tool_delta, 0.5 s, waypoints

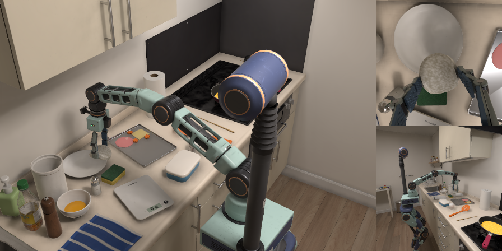R -383 1085 1473, -7 100 2, 27 0 96, 80. Base. Camera 1194, 0 55 84, 100 0 0

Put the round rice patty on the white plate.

R535480537501507500499 B500500500
